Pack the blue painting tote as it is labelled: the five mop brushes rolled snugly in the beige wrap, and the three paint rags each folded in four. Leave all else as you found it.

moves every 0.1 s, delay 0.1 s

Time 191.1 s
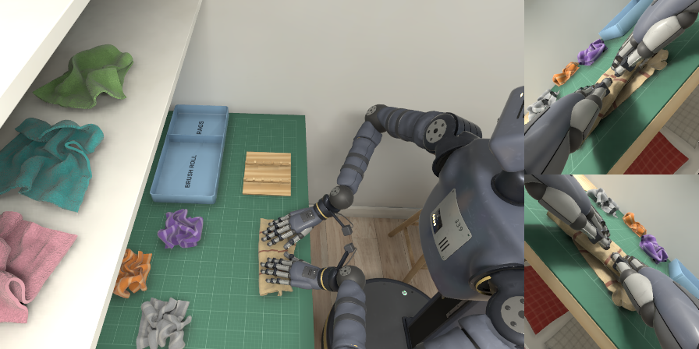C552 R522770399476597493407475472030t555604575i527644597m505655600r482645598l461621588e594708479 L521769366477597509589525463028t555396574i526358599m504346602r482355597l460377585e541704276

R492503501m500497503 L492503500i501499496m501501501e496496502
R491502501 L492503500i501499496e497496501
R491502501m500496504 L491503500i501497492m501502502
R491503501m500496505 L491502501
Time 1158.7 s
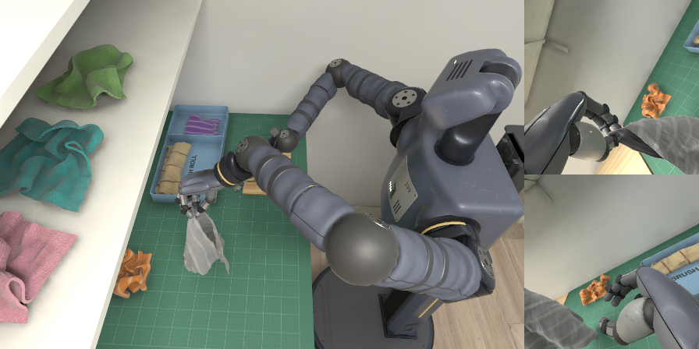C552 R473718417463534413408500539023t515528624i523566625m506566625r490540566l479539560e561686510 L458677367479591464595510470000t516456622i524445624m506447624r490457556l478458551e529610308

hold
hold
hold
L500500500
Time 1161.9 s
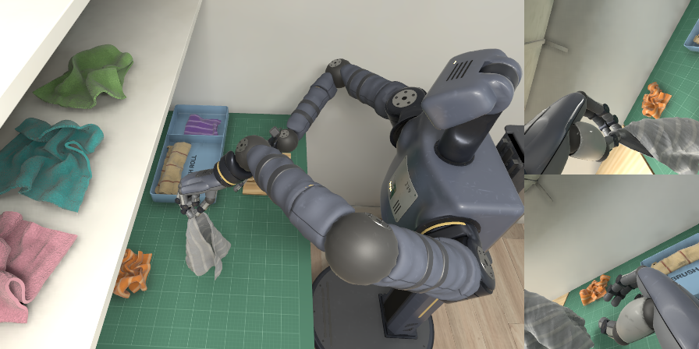C552 R473717417463534413408500539023t515528624i523566625m506566625r490540566l479539560e561686510 L458677366479591464595510469000t516456622i524445624m506447624r490457556l478458551e529610308

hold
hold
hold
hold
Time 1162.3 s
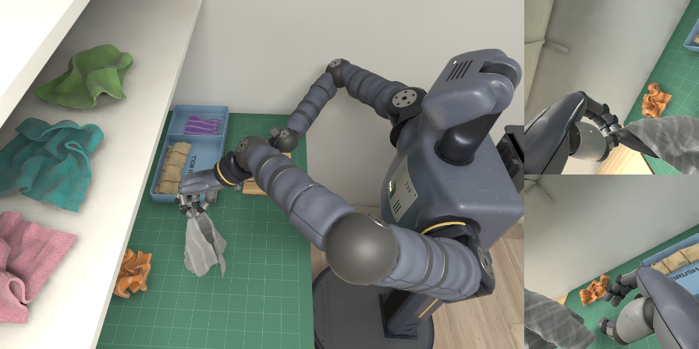C552 R473717417463534413408500539023t515528624i523566625m506566625r490540566l479539560e561686510 L458677366479591464595510469000t516456622i524445624m506447624r490457556l478458551e529610308

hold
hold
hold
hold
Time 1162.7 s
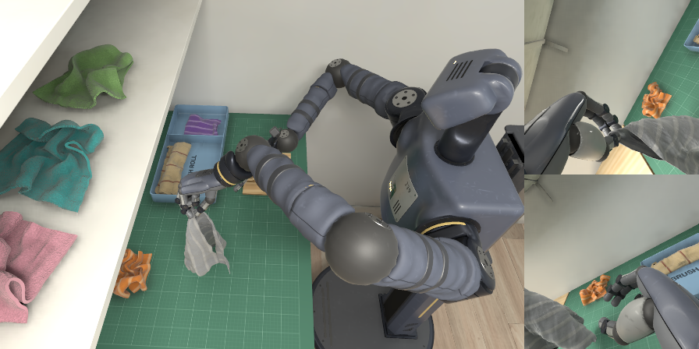C552 R473717417463534413408500539023t515528624i523566625m506566625r490540566l479539560e561686510 L458677366479591464595510469000t516456622i524445624m506447624r490457556l478458551e529610308

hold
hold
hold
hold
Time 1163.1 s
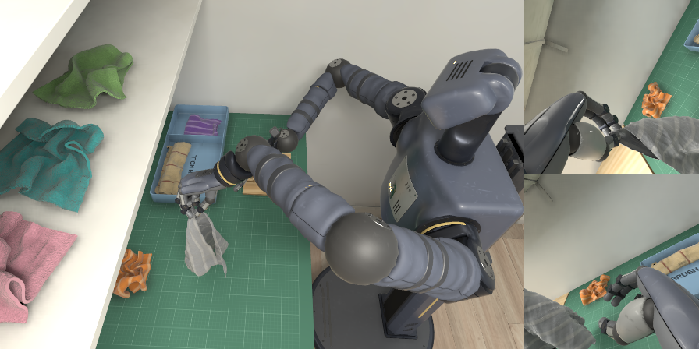C552 R473717417463534413408500539023t515528624i523566625m506566625r490540566l479539560e561686510 L458677366479591464595510469000t516456622i524445624m506447624r490457556l478458551e529610308

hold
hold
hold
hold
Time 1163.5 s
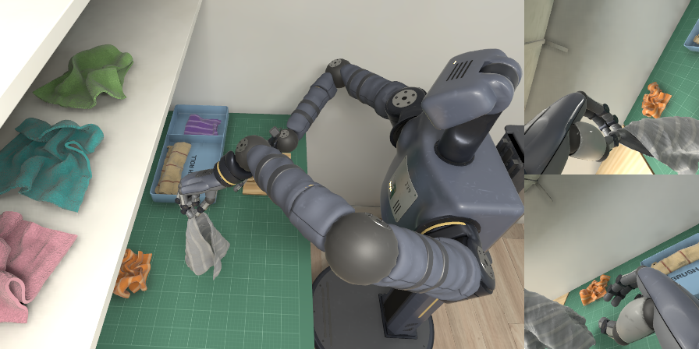C552 R473717417463534413408500539023t515528624i523566625m506566625r490540566l479539560e561686510 L458677366479591464595510469000t516456622i524445624m506447624r490457556l478458551e529610308

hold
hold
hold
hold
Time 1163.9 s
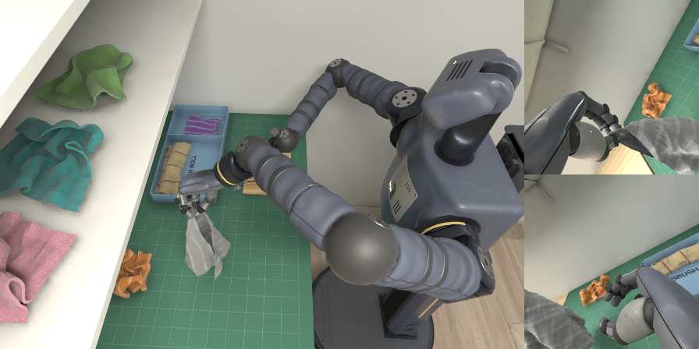C552 R473717417463534413408500539023t515528624i523566625m506566625r490540566l479539560e561686510 L458677366479591464595510469000t516456622i524445624m506447624r490457556l478458551e529610308

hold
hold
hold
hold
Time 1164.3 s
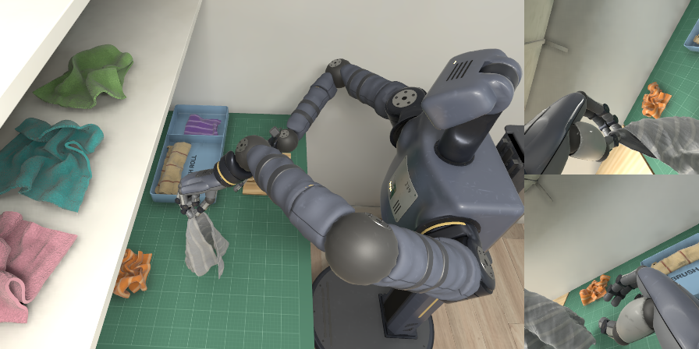C552 R473717417463534413408500539023t515528624i523566625m506566625r490540566l479539560e561686510 L458677366479591464595510469000t516456622i524445624m506447624r490457556l478458551e529610308

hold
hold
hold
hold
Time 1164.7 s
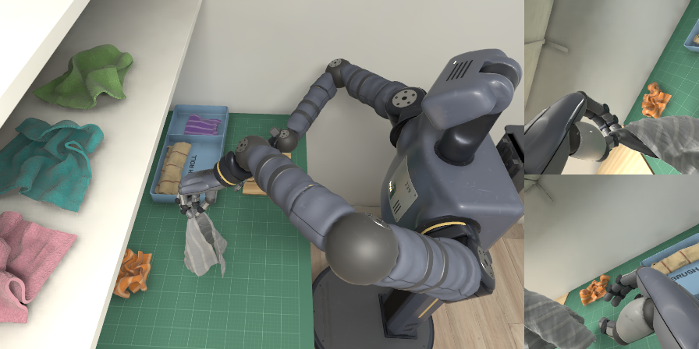C552 R473717417463534413408500539023t515528624i523566625m506566625r490540566l479539560e561686510 L458677366479591464595510469000t516456622i524445624m506447624r490457556l478458551e529610308

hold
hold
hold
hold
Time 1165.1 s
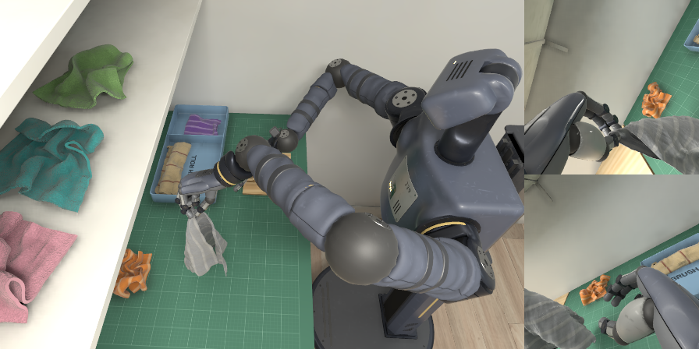C552 R473717417463534413408500539023t515528624i523566625m506566625r490540566l479539560e561686510 L458677366479591464595510469000t516456622i524445624m506447624r490457556l478458551e529610308

L500500501499496500500
L499501501498493500500
L499501502498492499500
L499500502498492499500
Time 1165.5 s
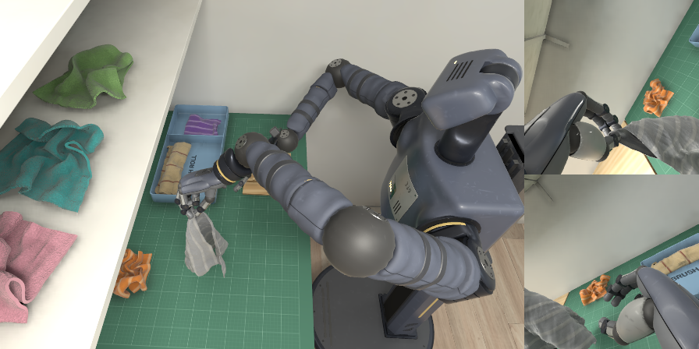C552 R473717417463534413408500539023t515528624i523566625m506566625r490540566l479539560e561686510 L458677367481590461597510476000t516456622i524445624m506447624r490457556l478458551e528610311

L499500501497491500500e494505513
L499501501497491500500
L499501502498492499500e492507511
L499500502498492499500
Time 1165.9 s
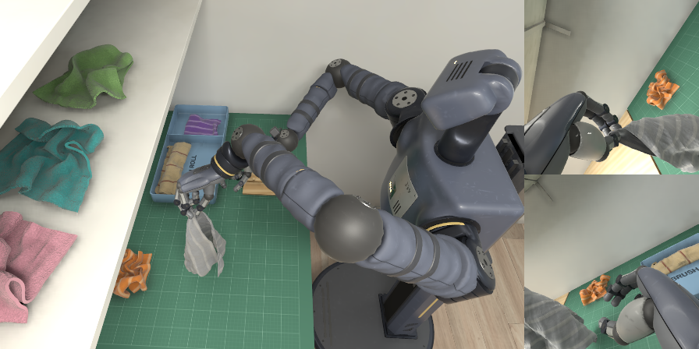C552 R473717417463534413408500539023t515528624i523566625m506566625r490540566l479539560e561686510 L458677367487589456599508488000t516456622i524445624m506447624r490457556l478458551e526611317

L499501501497492500500e492508511
L499500501497491500500
L499500501498491500500e493509511
L499500501498492500500
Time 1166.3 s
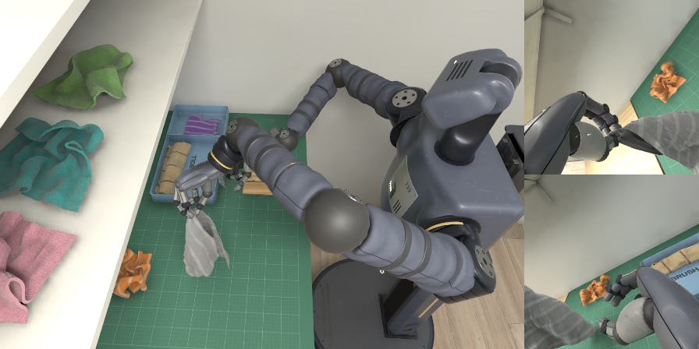C552 R473718417463534413408500539023t515528624i523566625m506566625r490540566l479539560e561686510 L457678368494587452600507501000t516456622i524445624m506447624r490457556l478458551e523614322

L499501502497492499500e493510511
L499501501497492499500
L498501501498492499500
L498500501498491500500
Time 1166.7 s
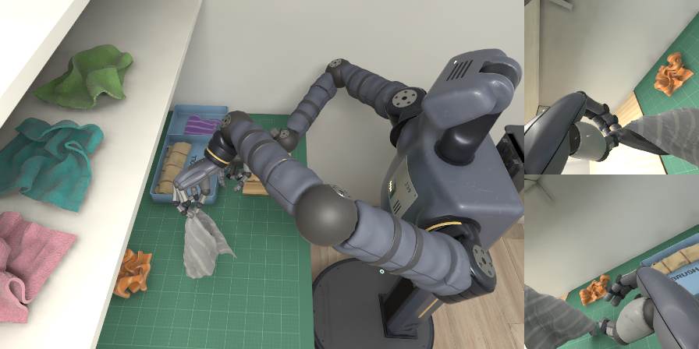C552 R473717417463534413408500539023t515528624i523566625m506566625r490540566l479539560e561686510 L457678368501586448599506512000t516456622i524445624m506447624r490457556l478458551e520618327

L499500502497491500500
L499501501497492500500
L499501501498492499500e496509512
L499500501498492499500
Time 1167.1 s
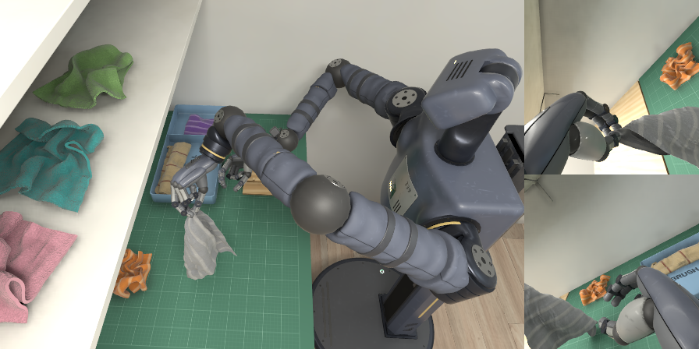C552 R473718417463534413408500539023t515528624i523566625m506566625r490540566l479539560e561686510 L457678369508584446597507525000t516456622i524445624m506447624r490457556l478458551e519621333

L499501501497492499500e494514511
L499501501497491500500
L499501501498491500500
L499500501498492500500e497511511
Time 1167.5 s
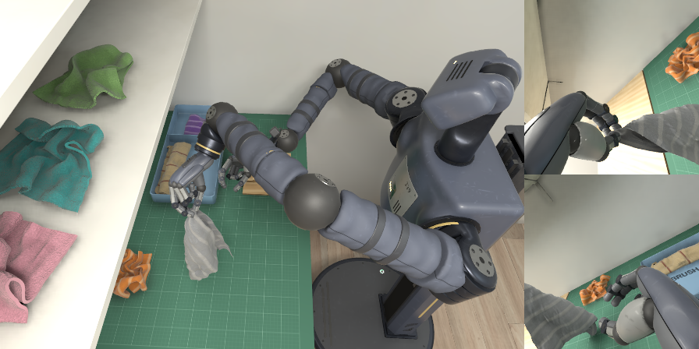C552 R473718417463534413408500539023t515528624i523566625m506566625r490540566l479539560e561686510 L457678369516582445592507537000t516456622i524445624m506447624r490457556l478458551e517626338

hold
hold
hold
hold
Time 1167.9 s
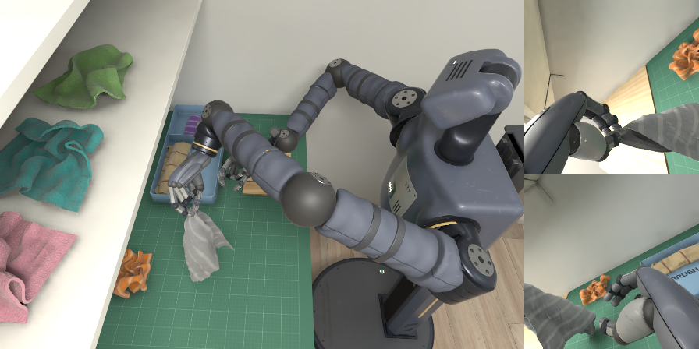C552 R473718417463534413408500539023t515528624i523566625m506566625r490540566l479539560e561686510 L456678369519581444590507542000t516456622i524445624m506447624r490457556l478458551e516629341

hold
hold
hold
hold
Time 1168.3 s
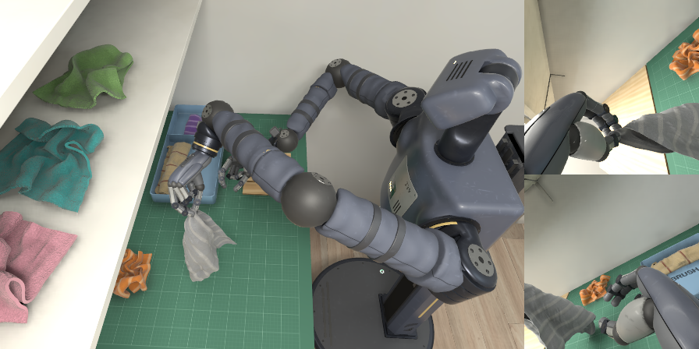C552 R473717417463534413408500539023t515528624i523566625m506566625r490540566l479539560e561686510 L456678369519581444590507542000t516456622i524445624m506447624r490457556l478458551e516629341

hold
hold
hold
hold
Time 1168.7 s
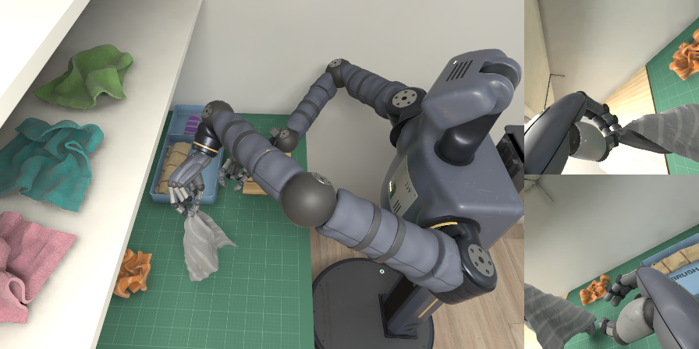C552 R473717417463534413408500539023t515528624i523566625m506566625r490540566l479539560e561686510 L456678369519581444590507542000t516456622i524445624m506447624r490457556l478458551e516629341

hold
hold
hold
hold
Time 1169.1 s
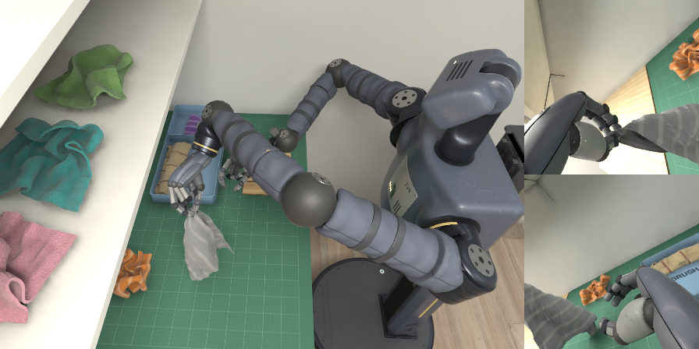C552 R473717417463534413408500539023t515528624i523566625m506566625r490540566l479539560e561686510 L456678369519581444590507542000t516456622i524445624m506447624r490457556l478458551e516629341

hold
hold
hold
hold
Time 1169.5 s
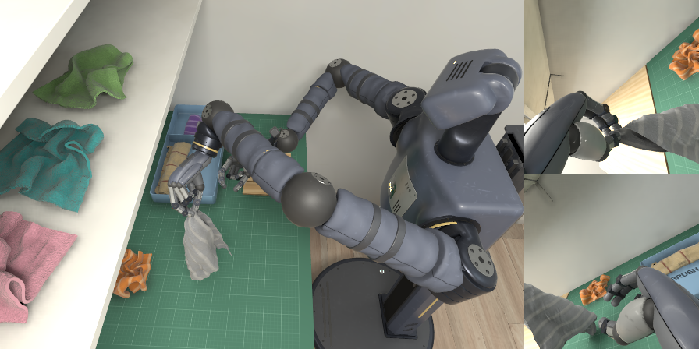C552 R473717417463534413408500539023t515528624i523566625m506566625r490540566l479539560e561686510 L456678369519581444590507542000t516456622i524445624m506447624r490457556l478458551e516629341

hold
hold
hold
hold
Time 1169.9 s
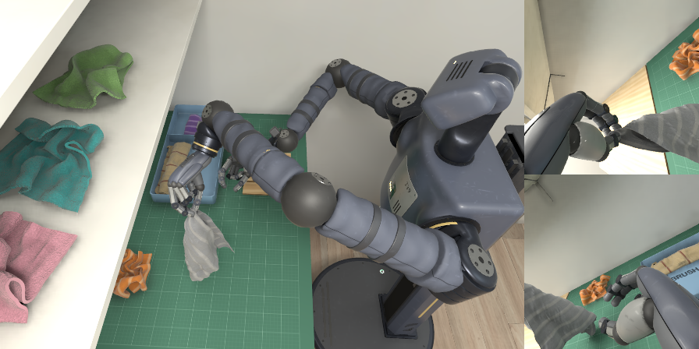C552 R473717417463534413408500539023t515528624i523566625m506566625r490540566l479539560e561686510 L456678369519581444590507542000t516456622i524445624m506447624r490457556l478458551e516629341

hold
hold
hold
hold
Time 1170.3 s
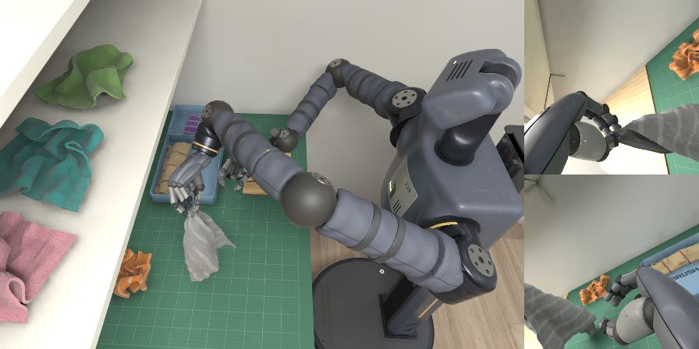C552 R473717417463534413408500539023t515528624i523566625m506566625r490540566l479539560e561686510 L456678369519581444590507542000t516456622i524445624m506447624r490457556l478458551e516629341

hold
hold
R506502491499505500500
R512504483499510501500t500501500i500501500e497525490
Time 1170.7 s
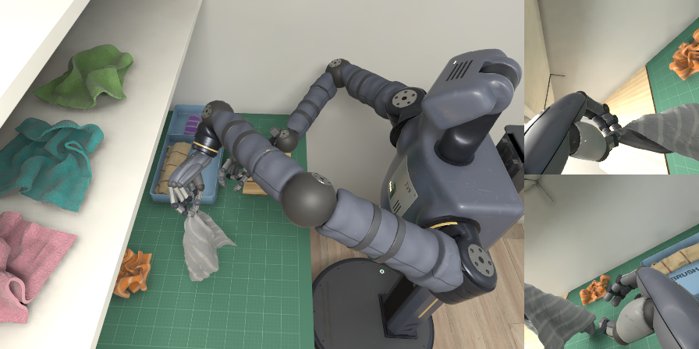C552 R473718417462534414408500540023t515528624i523566625m506566625r490540566l479539560e561686510 L456678369519581444590507542000t516456622i524445624m506447624r490457556l478458551e516629341

R514504479498513502500t501500500i500500501e497535485
R514505479498513501500e497538481
R514504479498513501500t500499500i500499500e497540477
R514505480498513502500t500501500i500498499m500499500e498542473
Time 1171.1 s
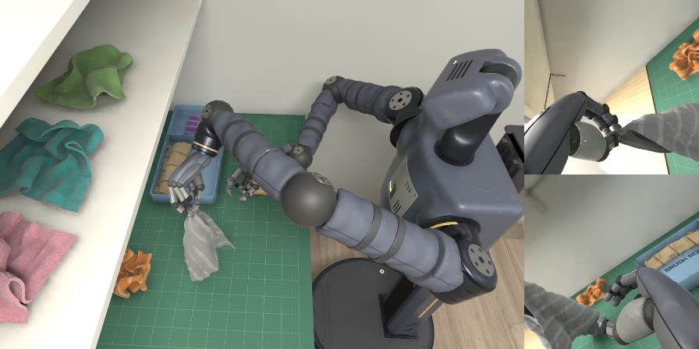C552 R479720408447531421417500556023t515528624i523566626m506566625r490540566l479539560e560699504 L456678369519581444590507542000t516456622i524445624m506447624r490457556l478458551e516629341

R514505480498513502500t499500500i500499499e500543469
R514505479498513501500e503544464
R513504479498513501500e506544459
R511505479498513502500e508541455
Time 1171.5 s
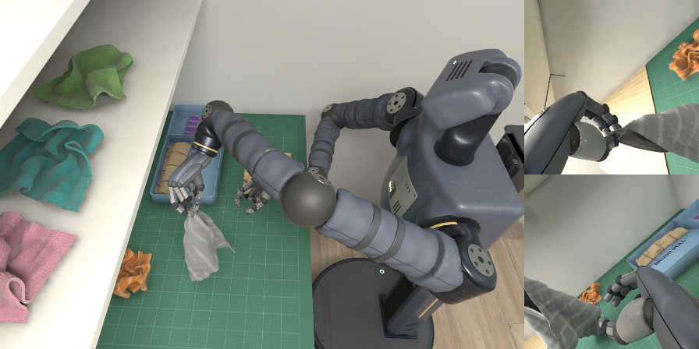C552 R484721400432528432429500571022t515528624i523565625m506565625r490540566l479539560e560717491 L456678369519581444590507542000t516456622i524445624m506447624r490457556l478458551e516629341

R509506479499513502500e505535454
R507505479499514502500e501527454
R505506478499514502500e499522453
R503506478499514502500e498518453
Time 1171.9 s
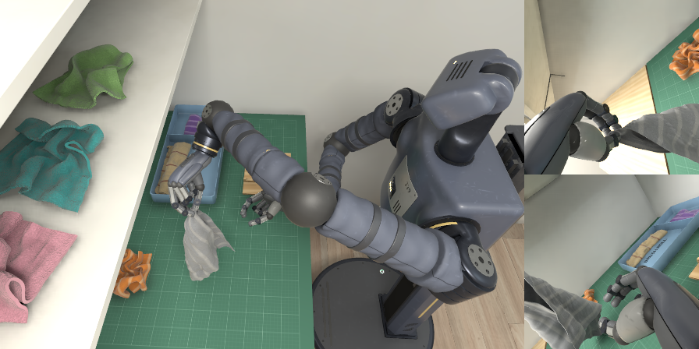C552 R487723391419524447445500584022t515528624i523565625m506565625r490540566l479539560e562732471 L456678369519581444590507542000t516456622i524445624m506447624r490457556l478458551e516629341

R502506478499514502500e498514453
R501505478499514503500e499510453
R502506478499514503500e498507454
R502507478499514502500e494502456
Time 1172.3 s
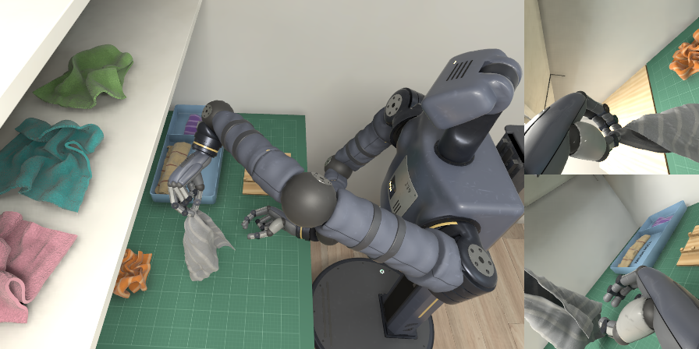C552 R488726383409521465464499593022t515528624i523565625m506565625r490540566l479539560e561739451 L456678369519581444590507542000t516456622i524445624m506447624r490457556l478458551e516629341

R501506478499514502500e493498457
R501505479499513502500e492495460
R501503487499508501500e494496476
hold
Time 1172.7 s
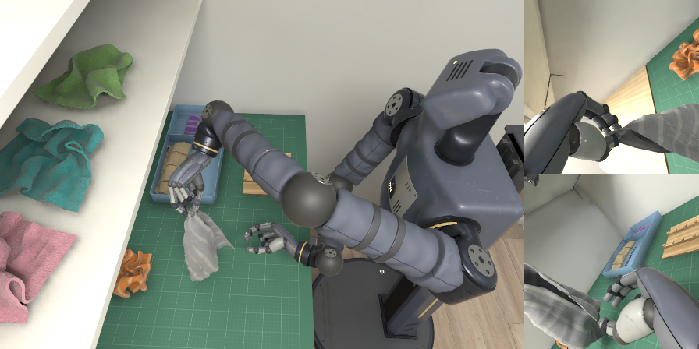C552 R488728374403517484483500599022t515528624i523565625m506565625r490540566l479539560e558738432 L456678369519581444590507542000t516456622i524445624m506447624r490457556l478458551e516629341

hold
hold
hold
hold
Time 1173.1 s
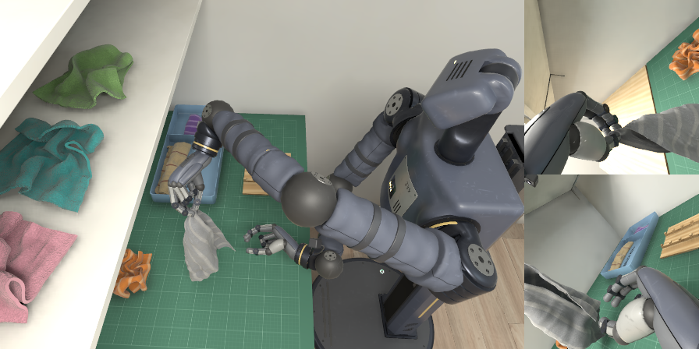C552 R488728374403517484484500599022t515528624i523565625m506565625r490540566l479539560e558738430 L456678369519581444590507542000t516456622i524445624m506447624r490457556l478458551e516629341

hold
hold
R499500500
R497500498e495497499
R494500496e490495498
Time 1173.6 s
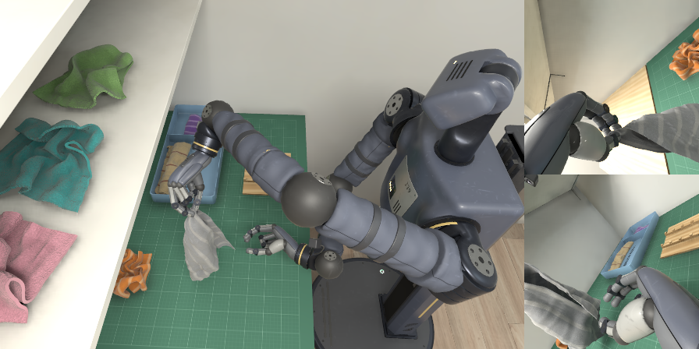C552 R488729374403517484484500599022t515528624i523565625m506565625r490540566l479539560e558738430 L456678369519581444590507542000t516456622i524445624m506447624r490457556l478458551e516629341

R492500496e489494497
R491500496e490494497
R492499496e492495496
R492500496i500501500
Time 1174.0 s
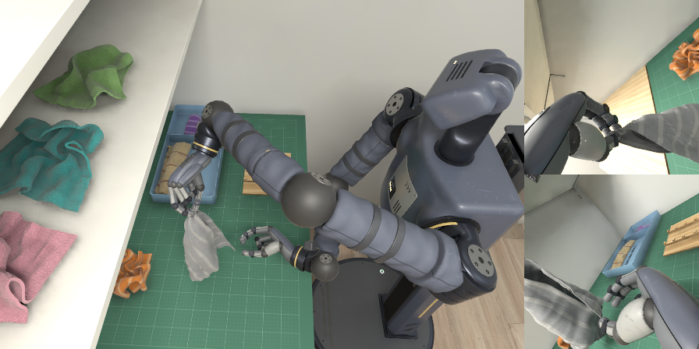C552 R485729373403517484484500599022t515528624i523565625m506565625r490540566l479539560e554736429 L456678369519581444590507542000t516456622i524445624m506447624r490457556l478458551e516629341

R492500497i500500501
R492499498
R492500500e494496500
R493500501t501500500i500499500e492495502
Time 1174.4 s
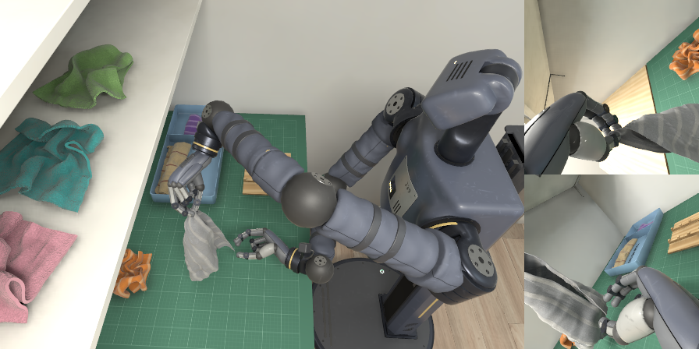C552 R481729371403517484484500599022t515528624i523566626m506565625r490540566l479539560e552734428 L456678369519581444590507542000t516456622i524445624m506447624r490457556l478458551e516629341

R493500502t500501500e493496502
R493500503
R494500503
R494500502
